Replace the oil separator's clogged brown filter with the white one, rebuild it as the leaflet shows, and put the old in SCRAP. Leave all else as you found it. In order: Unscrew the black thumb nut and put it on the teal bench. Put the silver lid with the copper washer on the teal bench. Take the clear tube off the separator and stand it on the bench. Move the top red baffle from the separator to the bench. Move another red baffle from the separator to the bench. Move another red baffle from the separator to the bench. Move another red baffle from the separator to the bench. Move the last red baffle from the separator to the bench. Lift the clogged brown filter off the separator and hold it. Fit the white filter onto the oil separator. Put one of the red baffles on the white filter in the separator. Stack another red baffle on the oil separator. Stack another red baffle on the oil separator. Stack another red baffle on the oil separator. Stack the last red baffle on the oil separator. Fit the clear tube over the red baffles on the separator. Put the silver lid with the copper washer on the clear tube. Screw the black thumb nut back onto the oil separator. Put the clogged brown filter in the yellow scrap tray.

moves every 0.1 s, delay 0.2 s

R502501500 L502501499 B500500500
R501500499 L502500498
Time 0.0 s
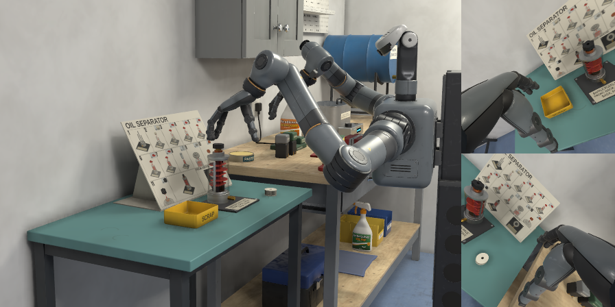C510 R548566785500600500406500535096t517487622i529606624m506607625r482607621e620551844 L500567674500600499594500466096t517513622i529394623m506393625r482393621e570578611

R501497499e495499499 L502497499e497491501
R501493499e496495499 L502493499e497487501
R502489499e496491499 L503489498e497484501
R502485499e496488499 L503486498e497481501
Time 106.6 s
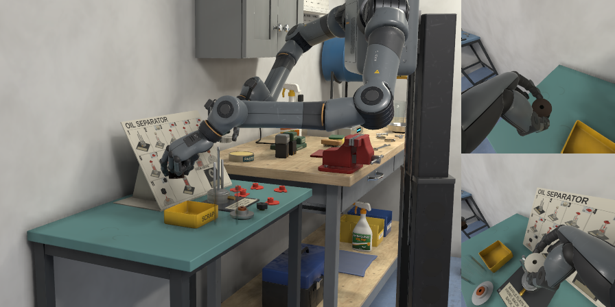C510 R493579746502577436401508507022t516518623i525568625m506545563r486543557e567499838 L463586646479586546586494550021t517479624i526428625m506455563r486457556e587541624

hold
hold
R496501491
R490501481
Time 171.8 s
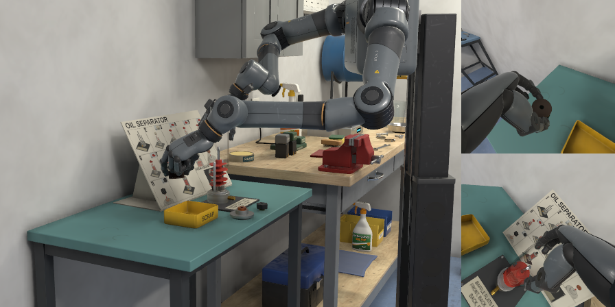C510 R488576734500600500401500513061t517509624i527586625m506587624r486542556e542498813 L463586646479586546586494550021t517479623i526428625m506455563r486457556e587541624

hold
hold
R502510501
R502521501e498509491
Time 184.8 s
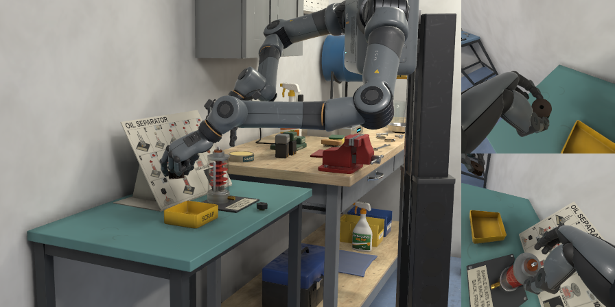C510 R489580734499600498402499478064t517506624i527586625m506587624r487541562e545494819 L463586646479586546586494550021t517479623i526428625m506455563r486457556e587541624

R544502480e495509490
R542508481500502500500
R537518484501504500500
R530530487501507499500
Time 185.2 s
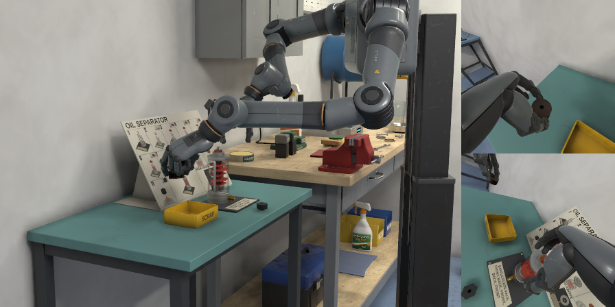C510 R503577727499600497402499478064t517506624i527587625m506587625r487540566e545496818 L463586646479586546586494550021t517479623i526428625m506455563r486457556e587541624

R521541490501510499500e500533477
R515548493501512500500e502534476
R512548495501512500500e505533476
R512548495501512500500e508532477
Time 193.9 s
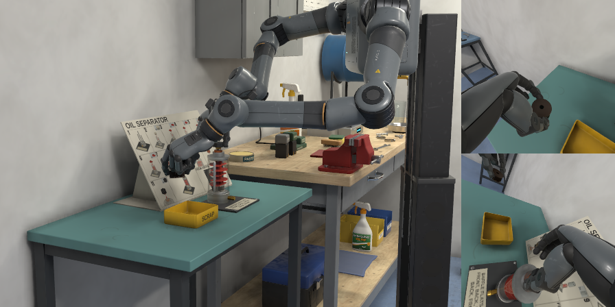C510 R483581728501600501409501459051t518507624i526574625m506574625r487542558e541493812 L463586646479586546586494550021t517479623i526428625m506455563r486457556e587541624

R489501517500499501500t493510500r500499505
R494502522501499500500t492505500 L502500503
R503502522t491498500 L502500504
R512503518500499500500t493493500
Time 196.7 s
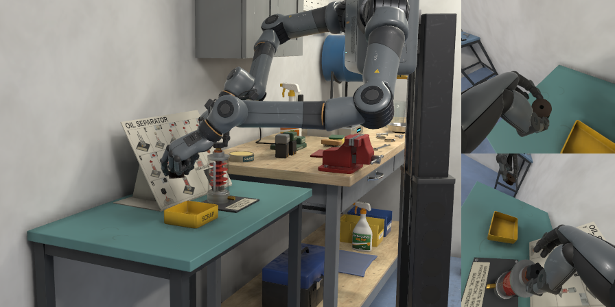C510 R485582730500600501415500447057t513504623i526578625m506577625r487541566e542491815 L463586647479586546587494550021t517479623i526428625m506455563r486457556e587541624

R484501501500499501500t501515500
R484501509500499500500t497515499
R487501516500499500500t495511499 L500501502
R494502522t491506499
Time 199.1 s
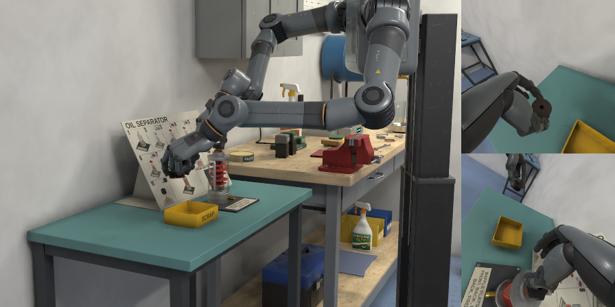C510 R482582725500600500421501439045t521516624i526578625m506577625r487541566e540490811 L463586646479586546586494550021t517479623i526428625m506455563r486457556e587541624

R498502519t495496500 Lt501487498i499512497
R505502518500499500500t497493501
R512503515500498500500t497490501
R517503509t499488501
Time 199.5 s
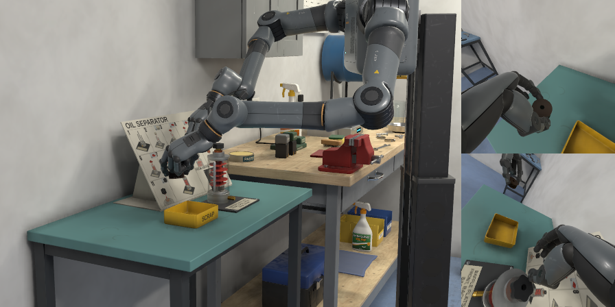C510 R477582730500600501422501438036t516526622i526578625m506577625r487541566e540488812 L462586646479586546586494550022t519480624i526429624m506455563r486457556e587541624

R521503503500499500500t501487501
R520502496500499500500t503489501 L503500499
R518501488500498500500t505493501
R511501484t506497500
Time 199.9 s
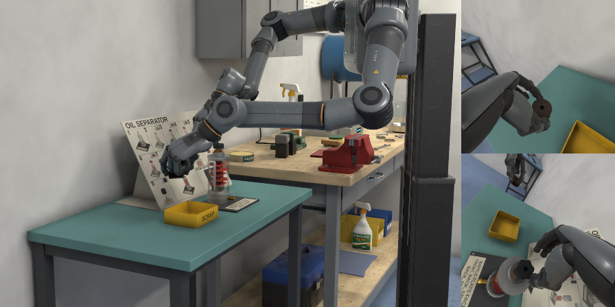C510 R481582735500600501423500436045t511516623i526578625m506577625r487541566e543488817 L462586647479586546586494550022t518480624i526429624m506455563r486457556e587541624

R504501482500499500500t506501500e489500482
R497501483t505505500 L502501498
R491501487500499500500t504509500
R487501494t501513500 L501501501
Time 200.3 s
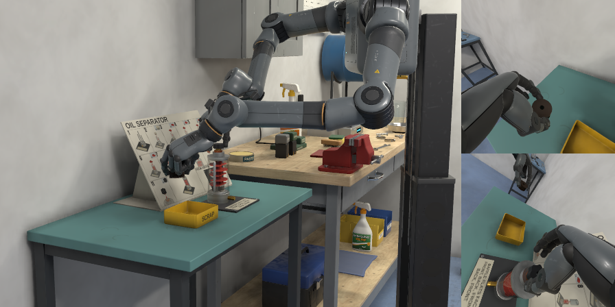C510 R485582729500600501425500434057t516504623i526578625m506577625r487541566e542489815 L463586646479586546586494550022t518480624i526429624m506455563r486457556e587541624

R484500501500499500500t498515500 L500501501
R484500508500498500500t496516500
R486501514t495514500
R490502521501498501500t491514500
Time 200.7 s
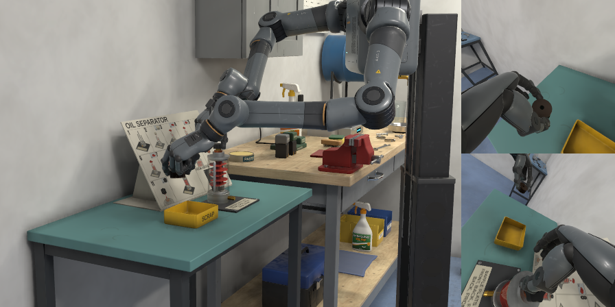C510 R482582725501600500426501433054t526507623i526578625m506577625r487541566e539489810 L463586646479586546586494550022t518480624i526429624m506455563r486457556e587541624

R495503525t487510499 L499501503
R501504526t483504500 L499501504
R509505522501498500500t482494500 L499501505
R517507513t483485502 L500500505t501486498
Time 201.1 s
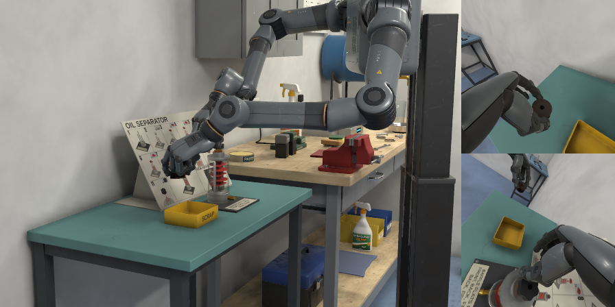C510 R480581728500600500427500431034t531527622i526578625m506577625r487541566e540487812 L463586645479586546586494550022t518480624i526429624m506455563r486457556e587541624

R519508506501498500500t484476503
R518507500501498500500t485467505
R516506496t489460505
R511506493500499499500t491455504 L504498502
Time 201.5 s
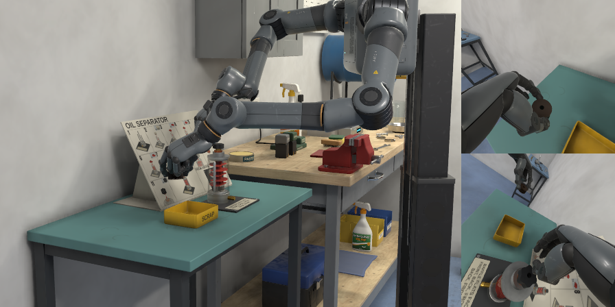C510 R482581730499600500429499430018t516543617i526578625m506577625r487541566e542487816 L462587646479586546586494550021t517480624i526429624m506455563r486457556e587541624

R507507492500498498500t496453502e489498481
R502507495t501455501e489496480
R500508497501500499500t505457499e491499482 L505498500
R511509496t508461498e494506487
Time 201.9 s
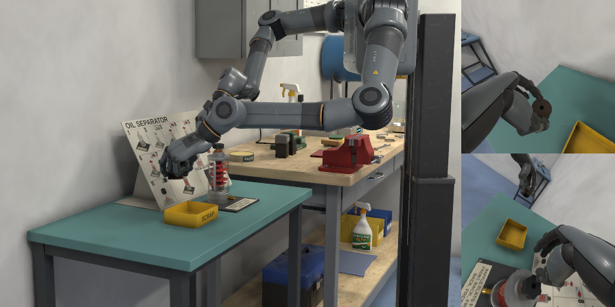C510 R482581725499600500431499428031t504530620i526578625m506577625r487541566e540487812 L462587646479586546586494550021t516480624i526429624m506455563r486457556e587542624

R524508497t510467497
R532507511499503499500t513471498
R529506530t514475498
R511499534499501500500t507507502
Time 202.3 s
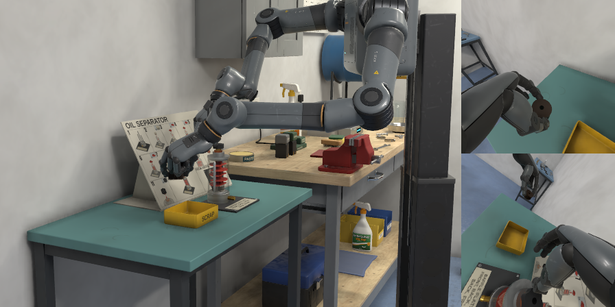C510 R483581720500600501432501426048t508513623i526578625m506577625r487541566e538486809 L462587645480586546586494550021t516480624i526429624m506455563r486457556e587541624

R495500530500499500500t501523503
R492502516t497524502 L500503497
R497502502500499499500t497517501
R501501498t499508500 L501501497
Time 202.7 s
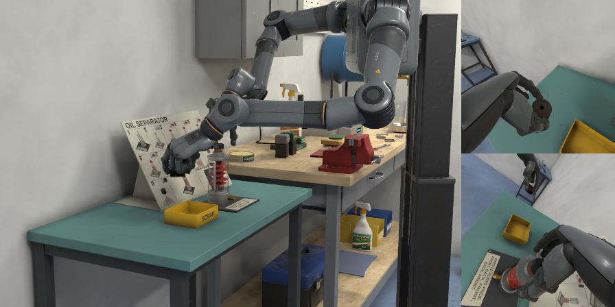C510 R489582734499600500431500428062t519499623i526578625m506577625r487541566e544487819 L463585647479586546587495550021t516480624i526429624m506455563r486457556e587541624

hold
hold
R503501503 L502500503
R502502502500501500500t500504500i499494500m500494500
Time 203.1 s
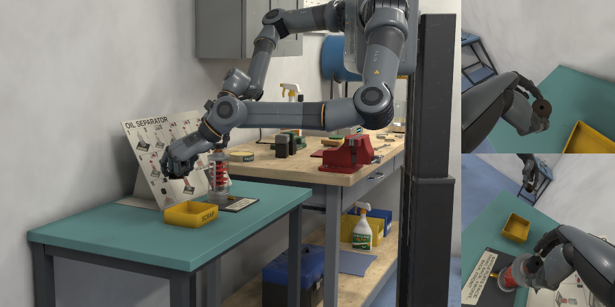C510 R487582734500600500432500427046t517516624i526578625m506577625r487541566e544486819 L463586645479586546586494550021t516480624i526429624m506455563r486457556e587541624

R502503501t500510500i499488500m500488500
R503502500t500511500i499487500m500488500
Rt500511500i499493500
Rt500500499i500497499m500499499
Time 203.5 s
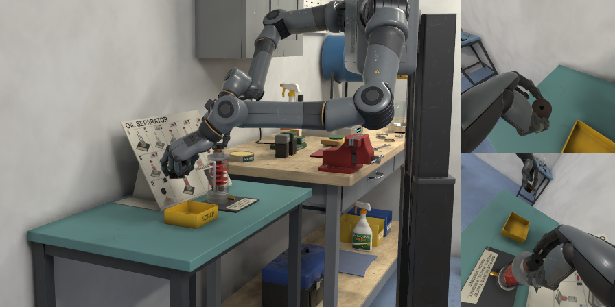C510 R487582735500600500431500428036t517519624i526572625m506572625r487541566e545487820 L463586646479586546586494550021t516480624i526429624m506455563r486457556e587541624

Rt501510497i499492497m500495497r500500499
Rt502521494i499486496m500489496r500500497
Rt503528491i499483495m500486494
R504501500500506500500m500487495r500500497
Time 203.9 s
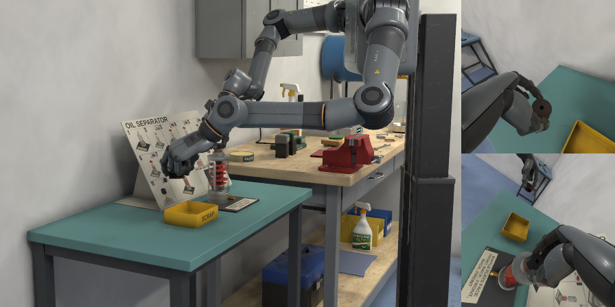C510 R487582735500600500431500428029t516523624i526569625m506568625r487541566e545487820 L463586646479586546586494550021t516480624i526429624m506455563r486457556e587541624

R504501500500517500500t504528491i499483495m500487495r500500497
R503500500500525500500t505525493i499484496m500488496e500519496
R503500500500527500500t506527491i499482495m500487495r500500497
R503500500500528500500 L502500500t503486497i499511498
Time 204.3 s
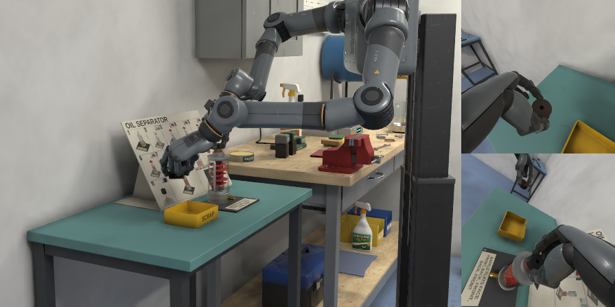C510 R487583735500600500423500437026t515525623i525568625m506566624r487541562e546490821 L463586646479586546586494550021t516480624i526429624m506455563r486457556e587541624

R503501500501528500500r500501497e494514487
R502501500501528500500
R502501500500528500500
R502501501500528500500t506528491r500501498
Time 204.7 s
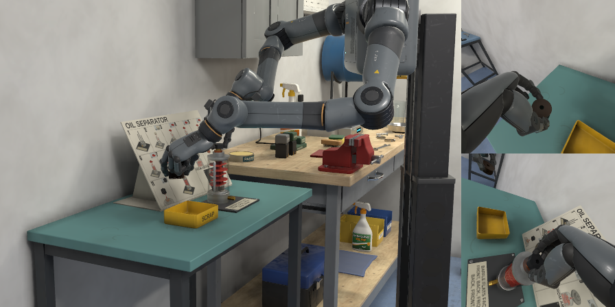C510 R488583735500600500404500473026t515525623i525568625m506566624r487541559e546497819 L463586646479586546586494550021t517479624i526428625m506455563r486457556e587541624

R502501501501528500500e491512478
R502501501501528500500
R502501501501527500500
R502501502500523500500
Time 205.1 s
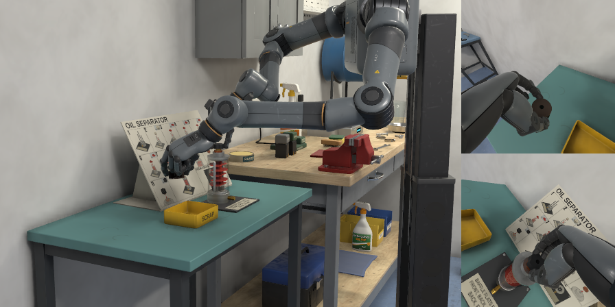C510 R488583735500600500401500515026t514525623i525568625m506566624r486542557e544503812 L463586646479586546586494550021t517479623i526428625m506455563r486457556e587541624

R502501502500516500500t509528491i499484495e495507484
R502500501500495500500
L502499501
hold
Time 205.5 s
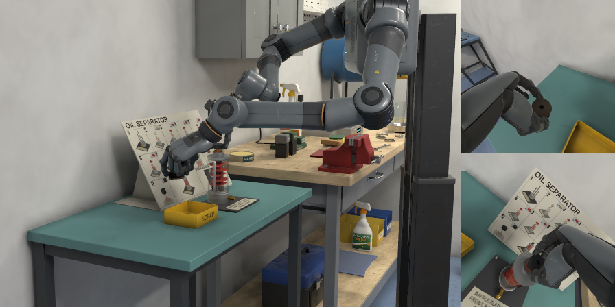C510 R487583735500600500411500546025t513525623i525567625m506566625r486543556e542508806 L463586646479586546586494550021t517479623i526428625m506455563r486457556e587541624

R502500501
hold
Rt505519495i499489497m500491497 L503502502
R502501501t501505499i500497499m500498499 L504506512
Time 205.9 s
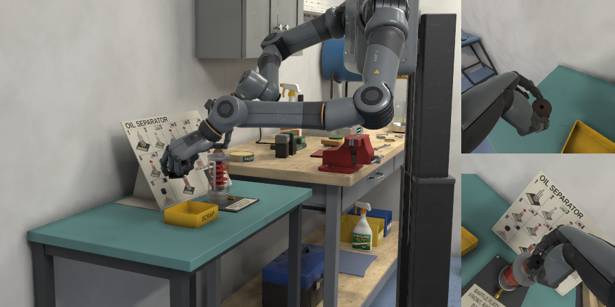C510 R488583735500600500407500538026t515524623i525567625m506566624r486543556e542507808 L463586646479586546586494550021t517479623i526428625m506455563r486457556e587541624

Rt500499500i500501500m500501500 L506512523
Rt500499500i500502500m500501500 L508519534
Rt501498500i500502500m500502500 L509524542
Rt501498500i500502500m500502500 L509526546
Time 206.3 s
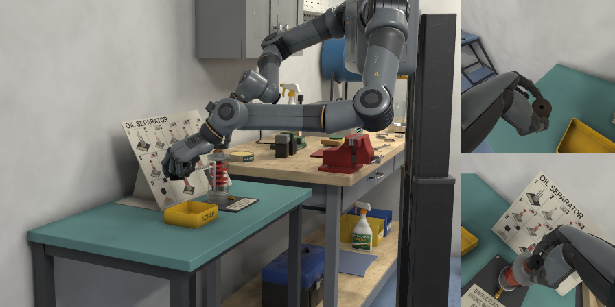C510 R488583735500600500407500538028t515523623i525568625m506567625r486543556e542507808 L464589651479586546586494550021t517479623i526428625m506455563r486457556e588544627

R502498500t501494500i501507500m500507500r500499502 L510527546
R502489500t501490500i501512499m500511500r500499505 L510526544500501500500
R503479501t501489500i501513500m500513500r500500506 L509523539
R506474504t501493500i501508500r500499505 L507517529e489503521
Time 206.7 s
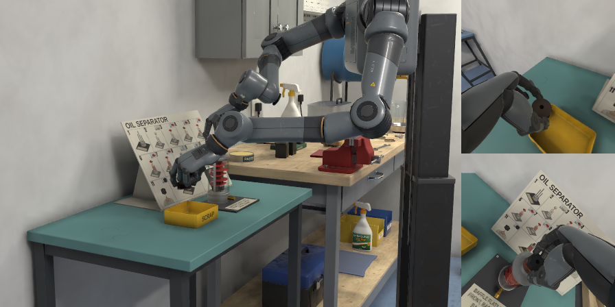C510 R488582735500600500408500538035t516520624i526572625m506570625r486542557e542507808 L467600670479586546586494550021t517479623i526428625m506455563r486457556e589551639

R513475510r500499505 L505511518e489501513
R523483520501499500500r500499504 L503504508e489499508
R532491528501498500500 L502501502e489499504
R538494533500498500500r500500502
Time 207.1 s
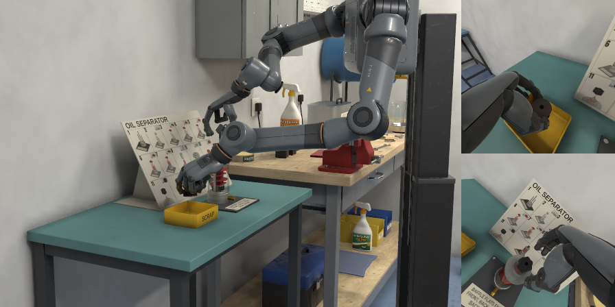C510 R490572737500600500408500538057t517510624i527584625m506583625r487541563e543502813 L469608683480586546587494550021t517479623i526428625m506455563r486457556e589553648

R541494536500498500500 L502500500
R541493536501497500500e529485533
R537494532e527482528
R524497520500499499500
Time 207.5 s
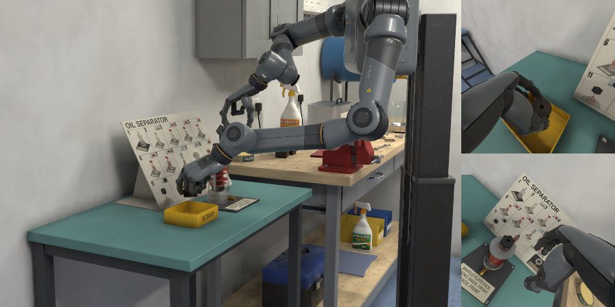C510 R505568751499600500406499535057t517510624i527584625m506583625r487541567e554498828 L469608684480586546587494550021t517479623i526428625m506455563r486457556e589554648

R512500510
R508500506501499499500
R508500506
R509500505500499500500e509508504
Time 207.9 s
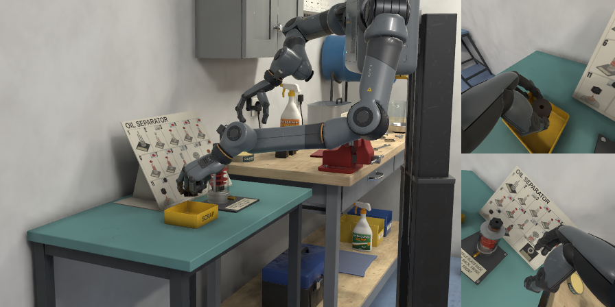C510 R516566761500600500406500533057t517510624i527584625m506583625r487541567e564492837 L469608684480586546587494549021t517479623i526428625m506455563r486457556e589553648

R510500505e518524506
R510500505500499500500e527539506
R509499503500498501500e535554500
R508499507500500501500e545562494
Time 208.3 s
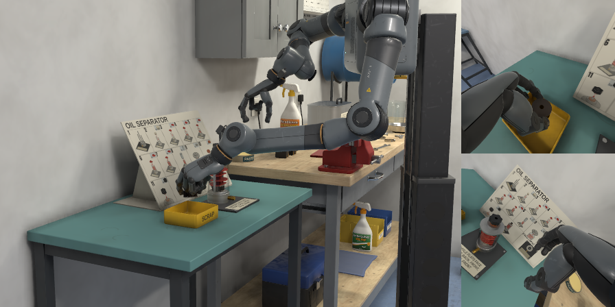C510 R519565763500600500405500532057t517510624i527584625m506583625r487541567e570496840 L469608684480586546587494550021t517479623i526428625m506455563r486457556e589553648

R511499512e557567484
R514499515e566569470
R512501513e547547471
R507502506501501501500e514519485
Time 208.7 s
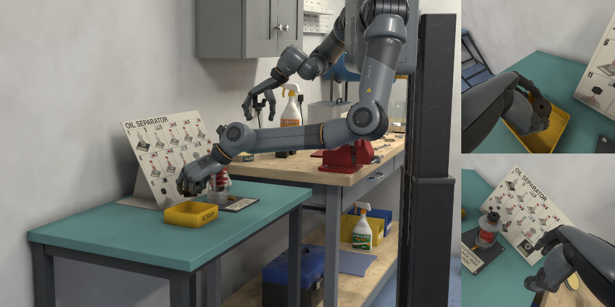C510 R523564766500600500405500530057t517510624i527584625m506583625r487541567e592522839 L469608684480586546587494550021t517479623i526428625m506455563r486457556e589553648

Re495507494
R500502499501500500500
hold
hold
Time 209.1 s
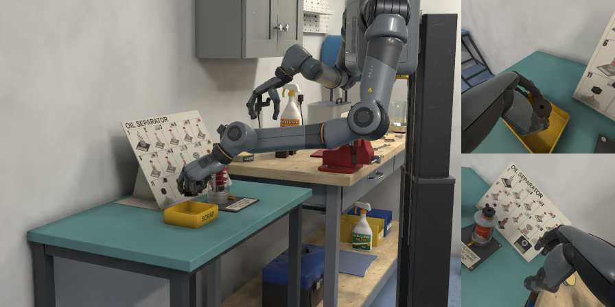C510 R526564769500600501405499531057t517510624i527584625m506583625r487541567e607533832 L470608684480586546587494550021t517479623i526428625m506455563r486457556e589553648

hold
L503499500
R502501500e495506494 L503500499
R502501500
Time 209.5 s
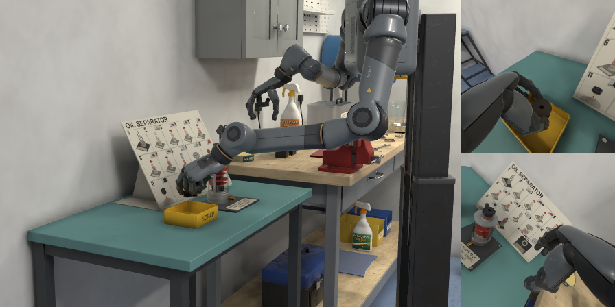C510 R526564769500600501405500531057t517510624i527584625m506583625r487541567e606533832 L469608684480586546587494550021t517479623i526428625m506455563r486457556e589554648

hold
hold
R502501500 L502509500500500501500
L502520500500499501500
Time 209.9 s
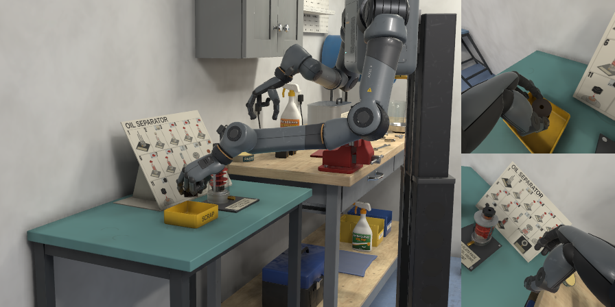C510 R526564769500600501405500531057t517510624i527584625m506583625r487541567e607534831 L470608683480586546587494550021t517479623i526428625m506455563r486457556e590553648

L502526500
L501527499
L501523499
L502516500
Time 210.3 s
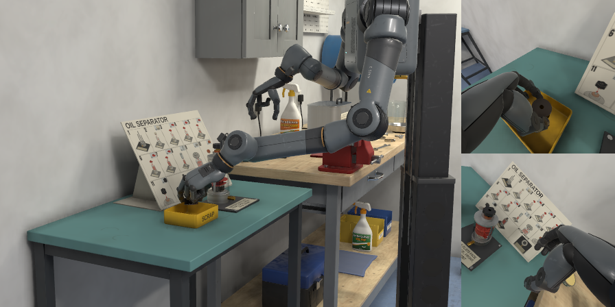C510 R526564769500600501405500531057t517510624i527584625m506583625r487541567e607534831 L470615683479586546586494550021t517479623i526428625m506455563r486457556e589554651

L502507501
hold
hold
hold
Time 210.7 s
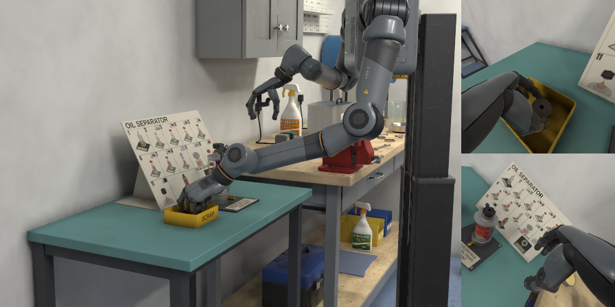C510 R526564769500600501405500531057t517510624i527584625m506583625r487541567e607534831 L470622683479586546586494550021t517479623i526428625m506455563r486457556e588554654

hold
L501501500
hold
L501500500
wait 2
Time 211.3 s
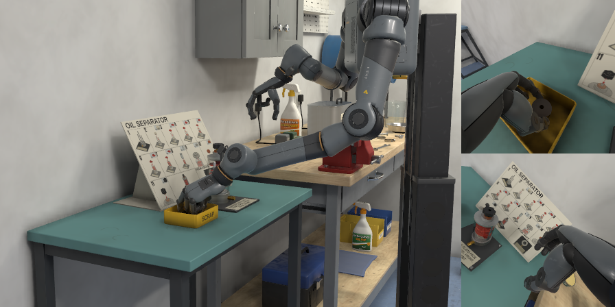C510 R526564769500600501405500531057t517510624i527584625m506583625r487541567e607534831 L469623683479586546586494550021t517479623i526428625m506455563r486457556e588554654

L502501500t502491498i499510498
L502502500t501497500i500503500
Lt500501500i500499500
Lt500501500i500499500
Lt500501500i500498500
L501499500t500502500i500498500
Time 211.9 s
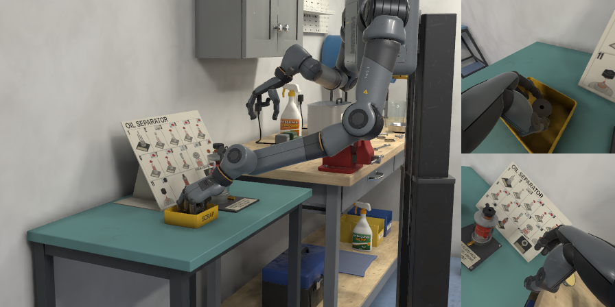C510 R526564769500600501405500531057t517510624i527584625m506583625r487541567e607534831 L469623683479586546586494550023t517480624i526427625m506455563r486457556e587554654

L501491500t500506500i501494500m500501502r500501502
L502480500t500510500i501492500m500501506r500501505
L505470499t500508500r500501505e497497488
L509464497m500500506r500501505e500496484
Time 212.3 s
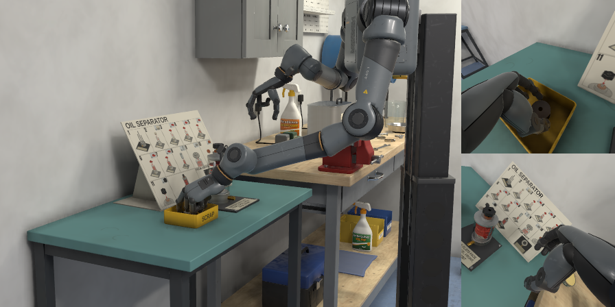C510 R526564769500600501405500531057t517510624i527584625m506583625r487541567e607534831 L469621683479586546586494550027t517483624i526424625m506455563r486457556e588554653

L518466491m500500506r500501505
L528471486m500500505r500501505
L535475483m500500504
L537477482
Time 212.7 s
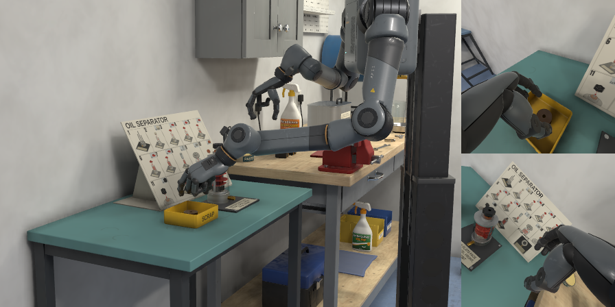C510 R526564769500600501405500531057t517510624i527584625m506583625r487541567e607534831 L473607682478586546586495550037t517490624i527417625m506456571r487459563e594554646

L536479482
L534481483r500500501
L527486487
L518490491e504494489
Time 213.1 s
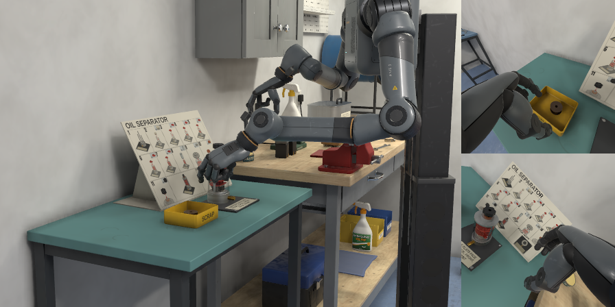C510 R526564769500600501405500531057t517510624i527584625m506583625r487541567e607534831 L488596674478586546586495550038t517491624i527417625m506456575r487459566e609551638

L509496496
hold
hold
hold
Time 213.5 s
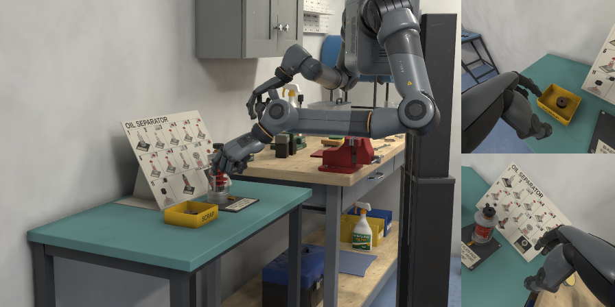C510 R526564769500600501405500531057t517510624i527584625m506583625r487541567e607534831 L496590670478586546586495550038t517491624i527417625m506456575r487459567e617548633

hold
hold
hold
hold
